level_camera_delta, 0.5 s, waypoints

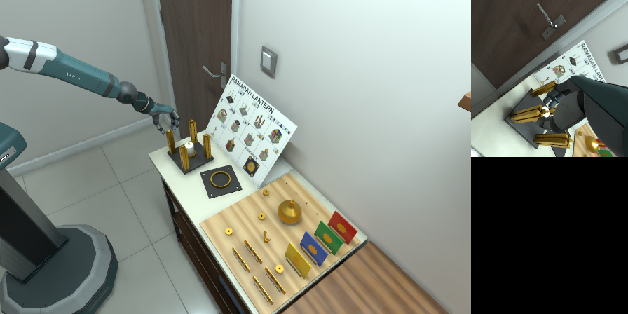R -252 783 876, 12 98 -15, 78 0 62, 30, tips 15 25 124, 24 69 125, 6 69 125. Base. Camera 943, 2 73 68, 100 -3 0

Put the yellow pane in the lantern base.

R522477419491499491502t500499500i500501500m500501500 B500500500
